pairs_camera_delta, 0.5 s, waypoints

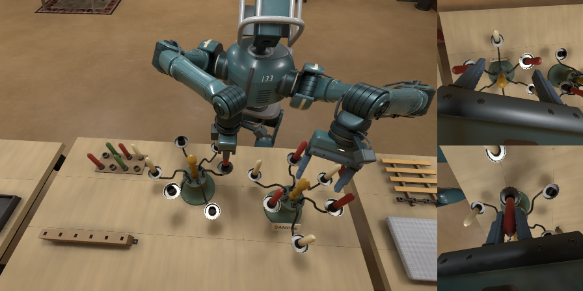R 24 19 624, 0 56 83, -6 83 -56, 19. L 251 87 505, -17 83 53, -93 -31 19, 85. Base. Camera 846, 1 -56 -83

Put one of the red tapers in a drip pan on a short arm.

R: position x=-1 y=+9 z=+15 rotation rx=+0.0 ry=+0.2 rz=+0.2 grip=-19 | L: position x=+0 y=+0 z=+0 rotation rx=+0.1 ry=-0.2 rz=+0.1 | base forward=+0 left=+0 turn_left=+0.0
